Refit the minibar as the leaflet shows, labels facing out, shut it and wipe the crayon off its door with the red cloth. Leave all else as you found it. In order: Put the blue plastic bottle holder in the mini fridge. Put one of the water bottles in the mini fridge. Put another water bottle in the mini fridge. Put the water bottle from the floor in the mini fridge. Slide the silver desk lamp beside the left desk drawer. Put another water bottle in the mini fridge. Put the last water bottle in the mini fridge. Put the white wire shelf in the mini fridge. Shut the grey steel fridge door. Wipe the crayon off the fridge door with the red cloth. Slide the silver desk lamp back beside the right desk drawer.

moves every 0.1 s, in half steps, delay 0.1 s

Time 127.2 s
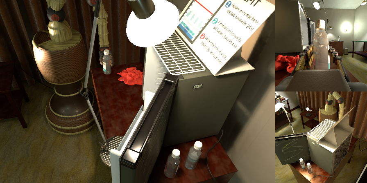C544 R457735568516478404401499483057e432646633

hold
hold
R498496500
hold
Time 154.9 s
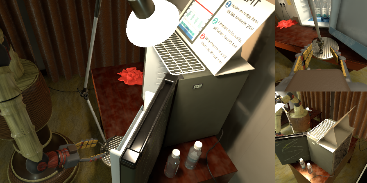C544 R461732389572547552558501419070e383609401

hold
hold
hold
R513504511500498500500
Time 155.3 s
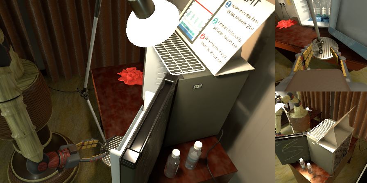C544 R461732389572547551558500419070e383609401

R528510524
R541510534500498500500
R541504534
R538500530
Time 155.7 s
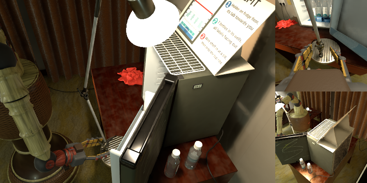C544 R469734394571547553559501420070e388611404

R529498526
R516496515
hold
Re489524515
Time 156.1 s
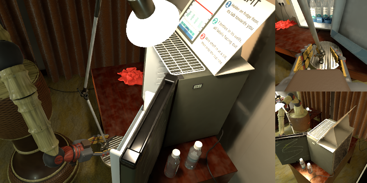C544 R473734397571547552559501419070e391611406

R496496501500498498460
R498496500500498498460
R498496500500500500460
hold
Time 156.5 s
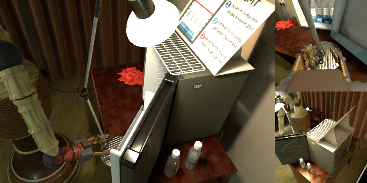C544 R473734397571547553560500420065e391612406

R497496503500500500460
R497496503500500500460
R498496500500500500460
R498496500500500500460
